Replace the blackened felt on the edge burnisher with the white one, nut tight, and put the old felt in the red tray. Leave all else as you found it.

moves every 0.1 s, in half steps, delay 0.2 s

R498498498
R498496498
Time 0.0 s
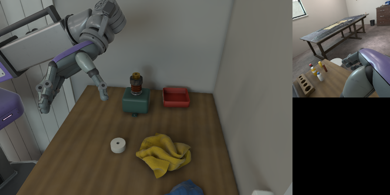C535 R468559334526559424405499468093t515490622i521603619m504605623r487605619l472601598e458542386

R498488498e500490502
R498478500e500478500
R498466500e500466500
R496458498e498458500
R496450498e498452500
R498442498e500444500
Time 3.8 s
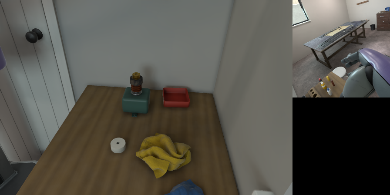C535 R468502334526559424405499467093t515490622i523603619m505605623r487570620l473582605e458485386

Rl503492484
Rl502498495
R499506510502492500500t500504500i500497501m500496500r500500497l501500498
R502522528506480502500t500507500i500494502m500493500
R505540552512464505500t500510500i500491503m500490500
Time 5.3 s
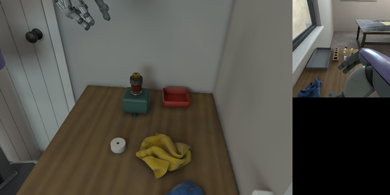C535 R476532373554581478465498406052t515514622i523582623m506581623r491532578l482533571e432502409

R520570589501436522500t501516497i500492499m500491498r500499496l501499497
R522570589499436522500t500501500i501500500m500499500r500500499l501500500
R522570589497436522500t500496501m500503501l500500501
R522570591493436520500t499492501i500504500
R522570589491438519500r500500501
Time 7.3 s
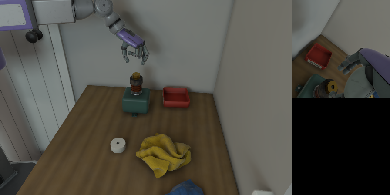C535 R493591448500600500598500483050t515515622i523580623m506580623r492532578l482532570e441540441

hold
R498496496
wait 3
R500500498500514500500
R500502496500532500500
R500504496500552500500
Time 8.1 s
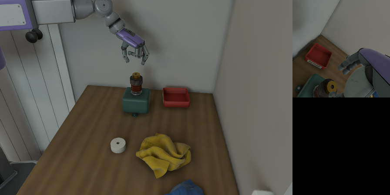C535 R493591448500600500598500483050t515515622i523580623m506580623r492532578l482532570e441540441

R500506494500564500500
R499508492498572500500
R499508492498576500500
R500508494500576500500
R500508494500576500500
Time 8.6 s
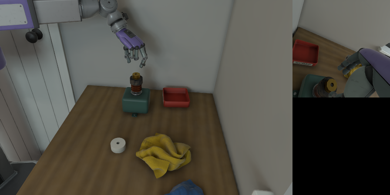C535 R493593447500600501582500442050t515515622i523580623m506580623r492532578l482532570e445542450

R499510492500576500500
R501510492498576502500
R501512490498574502500
R501514492500574502500
R501516492500576502500
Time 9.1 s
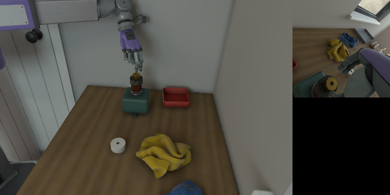C535 R494595446501600500529500404050t515515622i523580623m506580623r492532578l482532570e459544460

R502516494500574502500
R500512498500560502500
R500508500500544502500
R498504500500524500500
hold
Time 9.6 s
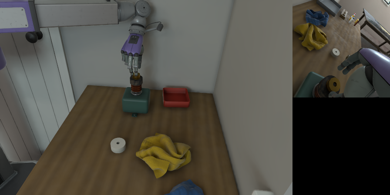C535 R494599444501600500468500405050t515515622i523580623m506580623r492532578l482532570e476547462

hold
hold
R498512500502500502500t500501500i500498500m500498500
R496526502t500501500i500499500m500499499
R496524502t501511499i500494500m500494499r500499498l501500499
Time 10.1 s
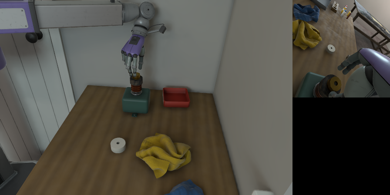C535 R494600445500600500458500409050t515515622i523580623m506580623r492532578l482532570e479548462

R496512500t500501500i500499500m500498500r500500499l501500500
R498502500t500501500i500499500
Rt501514496i499492499m500493498r500499498l501500499
Rt500498500i500500501m500501500r499500500l500500501
Rt500497501i500502500
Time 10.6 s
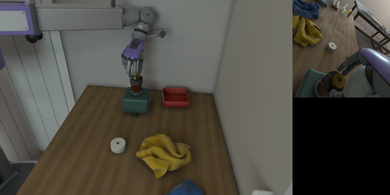C535 R494605445500600500458500409042t515519622i523577623m506576623r492532578l482532570e479552462

Rt499491502r500500501l500501501
Rt500502501i500495500m500497501
Rt500508500i500491500m500492500
Rt500512500i500489500m500489500
Rt500511500i500494500
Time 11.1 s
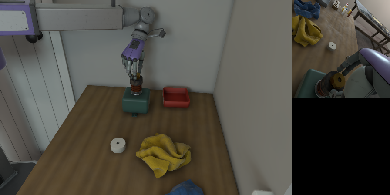C535 R494605445500600500458500409038t515521622i523573623m506574623r491531578l482532570e479552462

Rt500504500i500499500m501500500
Rt500506497i500495499m500496498r500500498l501500500
Rt501515494i499490497m500491496r500499496l501499497
Rt502521491i498486496m499487495l502499496
Ri498487497r500499496
Rr500499496l502500496
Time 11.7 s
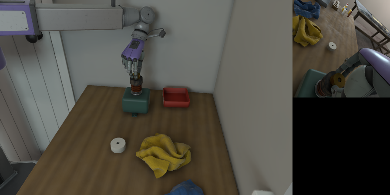C535 R494605445500600500458500409025t515528622i524567623m506568623r492531577l482532569e479552462

Rr500499496l501499496
Rr500499496l501499496
R498498498r500499496l501499496
R498498498500498500500r500499496l501500496
R498496498500486500500r500499496
R498496498500470500500r500499496l500500498
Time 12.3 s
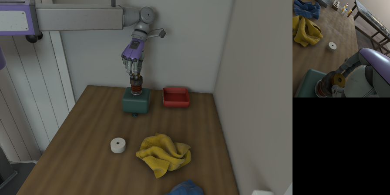C535 R494605445500600500458500409024t515529621i524567623m506568622r492529571l484530561e479552462

R498498498500462500500
R498498498500460498500r500500497l500501499
R498496498500456498500
R498496498502448500500
R498498500502424500500r500501497
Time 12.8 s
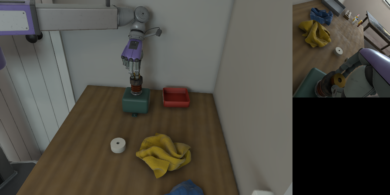C535 R494605445499600500480500402023t516528621i524566623m506567622r492528566l483531557e473552463

R498498500502400498500
R498498498500386498500
R498498498500382498500
R498498498500384498500
R498498498502384498500
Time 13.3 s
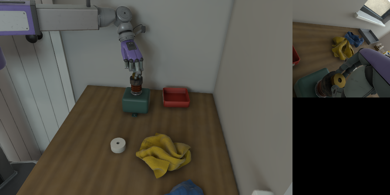C535 R494605445499600500549501413023t516528621i524566623m506567622r492529564l483531557e454552457

R498498498502382500500
R498498498502384500500
R498498498504386500500
R500498498504388500500
R500498498504386500500
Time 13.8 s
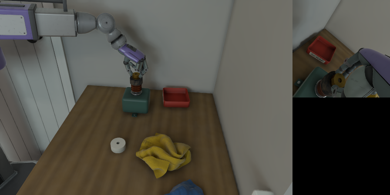C535 R494605445499600499600501497023t516528621i524566623m506567622r492529564l483531557e442551435

R500498498504384500500t500521493m500490497
R500498498504382500500
R500498498504382502500
R500498498502382502500
R500498498502382502500
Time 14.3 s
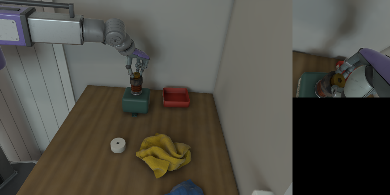C535 R494605445501600499557501582023t516528621i524566623m506567623r492529564l483531557e456552417

R500498500502380502500
R500498500500382504500
R500498500500382504500
R500496500500386504500
R500496500500422504500t499521492
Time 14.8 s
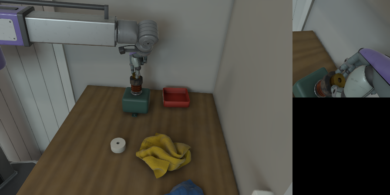C535 R494605445502600500461501592023t516528622i524566623m506567623r492529564l483531557e482552418

R500496500500466502500
hold
hold
R500498500498508502500t498517495i499491498m500491497
R500498500498520502500t499506498i500496499m500497499r500500499
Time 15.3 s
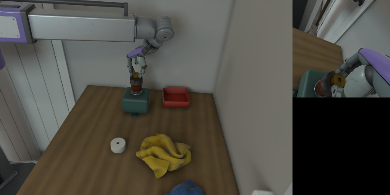C535 R494604445501600501418500557023t516528621i524566623m506567623r492529564l483531557e493552427

R500498500500540502500t500499500i500501500m500501500r500501500l501500500
R500498500500560500500r499500500l499500500
R498498498500582500500t500499500i499501500r500500499l499500500
R498498498500600500500m500501500r500500499l500500501
R498498498500610500500t500498500i499502500m500503500l501500500
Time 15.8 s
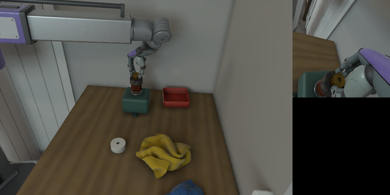C535 R494605445500600500435500576027t516527622i525568623m506569623r492529565l483531556e490552423

R498496498502610500500t500496500i500504500m500504500
R496496500502610500500
R496498500500610498500i500502500
R496498498498610498500r500500503l500501504
R496498498500610498500r499501506l500500506
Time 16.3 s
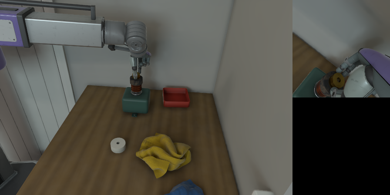C535 R494604445499600500520500598034t516523622i524572623m506572623r492529564l483531556e468552414

R496498498500610498500t499500500l500500507
R496500500498610498500r499499506l500500509
R496498502498610498500r500500506
R498498502498610498500m501500500l500501504
R498498500498610500500r500501502l500501502
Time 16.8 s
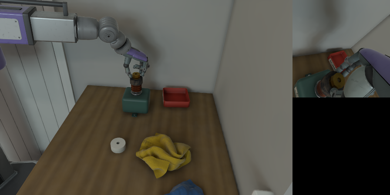C535 R494605445499600501592501540036t515522622i524572623m506573623r492530571l483531563e446551425

R500498498498612500500r500501502l500501502
R500498498496612500500l500500503
R500498498496612500500r500501501l500500503
R500498498496612500500
R500498498496612502500
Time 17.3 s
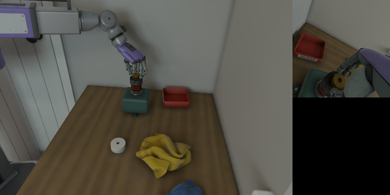C535 R494604445499600502585501448036t515522622i524572623m507573623r492531577l482532569e445551446

R498498498496612502500
R498498500498612502500
R498498500498612504500
R498496498498604504500
R498496498498568504500
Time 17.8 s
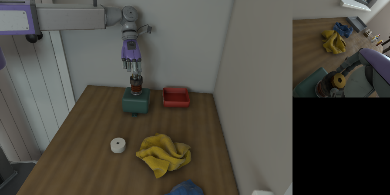C535 R494605445501600501506501400036t515522622i524572623m507573623r492531578l482532570e465552461

R498496498
hold
hold
hold
R498498500500494500500t500503500i500496500m500496500
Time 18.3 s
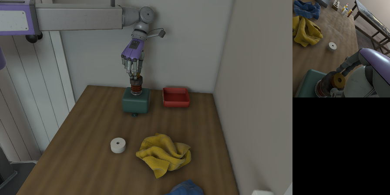C535 R494604445500600500458500409036t515522622i524572623m507573623r492531578l482532570e479552462

R498498500500482500500t500506500i500495500m500494500
R498498498500462500500t500509500i500494500
R498498498500440500500t500503501i500497500m500499500
R498498498500418500500t500502499i500497499m500497498
R498498498500400500500t500507497i499496499m499495498r500499496l501500497
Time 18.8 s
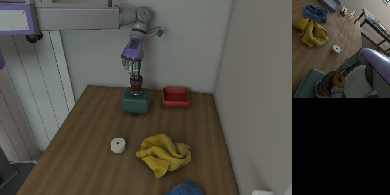C535 R494604445500600500475500403026t515527622i524568623m507569623r492531578l482532570e475552462

R496498498500390498500t500512496i499495499m499493498l502499496
R496496498500388498500r500499496
R496496498502388498500t499512496i500494499m500493498r500499496l502499496
R498498498502390498500t499512496r500499496l501499496
R498498498502390498500r500499496l501499496
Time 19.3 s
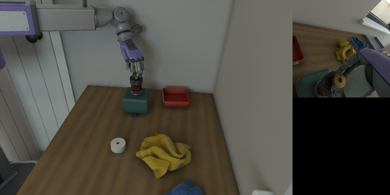C535 R494604445499600500559501419024t517528622i523566623m506567623r492530575l483531566e454552457

R498498498502390498500r500499496l501499496
R498498496502388500500t499512496i499495499r500499496
R498498496502390500500r500499496l500500498
R498496496502390498500r500499496
R500496496504388498500
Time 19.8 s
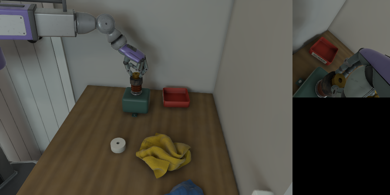C535 R494605445498600499600502502024t516528621i524566623m506567623r492529569l484529560e442551436

R500498496504388500500t498512497r500500497l500501499
R500496498504388500500
R500496498502388500500
R502498498502390502500r499500497l501501499
R502498498502388502500
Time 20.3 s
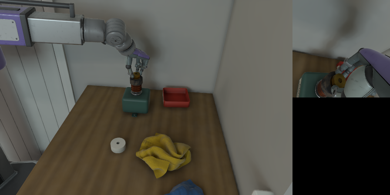C535 R493604445500600499556501583024t516527622i524566623m506567623r492528566l483530558e454551418

R502496498502388502500
R502496498502388502500
R502496500500388502500
R502496500500390502500
R502496500500396502500
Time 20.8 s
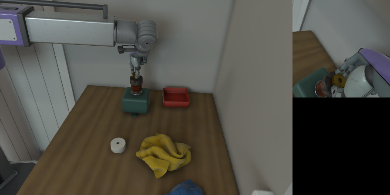C535 R493604445501600500464501593024t516528622i524566623m506567623r492528564l483531556e479552416

R500496500500432504500
R500496500500470504500t497512496r500501498l500500501
R500496500500494502500
hold
hold
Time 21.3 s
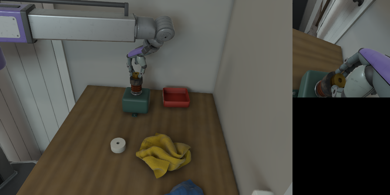C535 R494604445500600500418500557024t516528622i524566623m506567623r492528564l483531556e494552427

R498498500500500500500
hold
hold
hold
R498498498
hold
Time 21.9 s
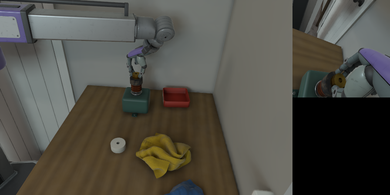C535 R494604445500600500418500557024t515528622i524566623m506567623r492529564l483531557e494552427

hold
hold
R500496502500508500500t499508497i499496499m500495498r500500499l501500500
R500496504500518500500t500502500i500499500m500499500r500500499l501500500
R500496502500540500500t500499500i500501500m500501500r499500500l500500501
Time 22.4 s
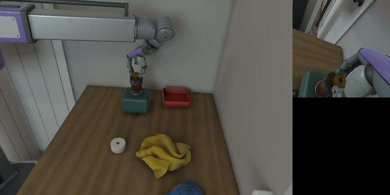C535 R494604444500600500418500558024t514528621i524566623m506568623r492529564l483531557e494552427

R500498502500560500500r499500500l500500501
R498498500500584500500t499499500i500501500m500501500r500501500
R498498500500600498500m500501500r500500499
R498496498500608498500t499497500i499503500m500503500r500500499
R496496498500610498500t500496500i499503500m500503500
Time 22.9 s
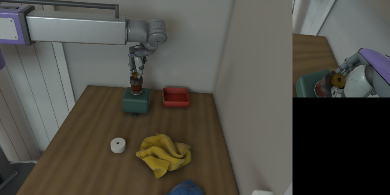C535 R494604445499600499455500589028t514526622i525568623m506569623r492529564l482531557e487552420

R496498498502610498500i500503500
R496498498500610498500t501499500
R496498498500610498500i500501500m500501500r500500506l501499505
R496498498500610498500i500501500r500501506l501499507
R496498498498610498500l500500506
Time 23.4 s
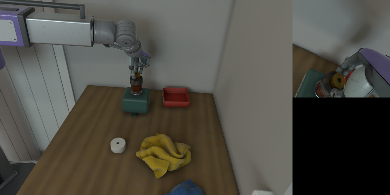C535 R494604445499600500548501588035t514522622i524571623m506572623r492529564l482531557e462551415

R496498500498610498500i500501500r500500503l500501505
R498498500498608498500r499501503
R498498500498610498500r499501503l500502507
R498498500496612498500r499501503
R500498500496612498500r500501503
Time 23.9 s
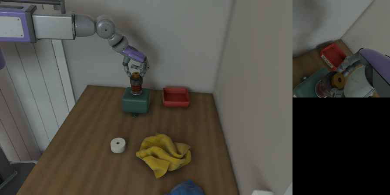C535 R494604445498600501599501512036t514522622i524573623m506573623r492530573l482531565e444551429

R500498498496610498500r500501502
R500498498496612500500r500500502
R500498498496612500500
R500498498496612502500
R498498498498610502500
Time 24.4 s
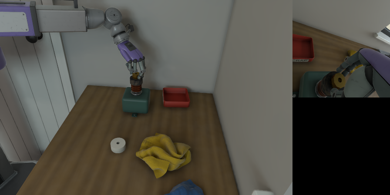C535 R494604445500600502567501425036t514522622i524573623m506573623r491532578l482532570e447551451

R498498498498610502500
R498498498498612502500
R498496498498604504500
R498496498498568504500
R500496498498528504500
